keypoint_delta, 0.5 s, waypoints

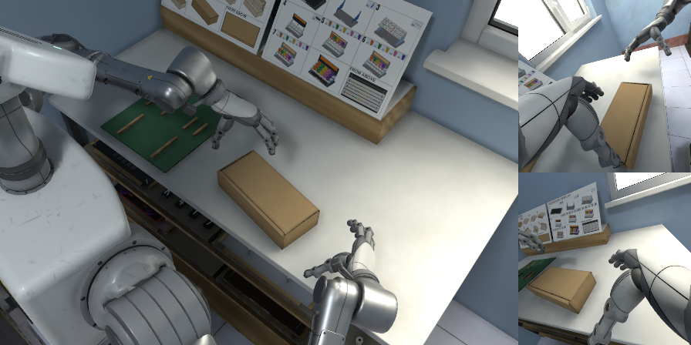R 164 969 585, -56 64 53, 69 0 73, 104, tips 7 -24 126, 25 132 122, 6 132 122, -11 133 118. L -24 902 817, 3 99 -14, -100 4 5, 104, tips 8 16 130, 25 -119 131, 6 -119 132, -11 -120 128. Base. Camera 1854, 1 77 64, 100 -1 0

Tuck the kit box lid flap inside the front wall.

done
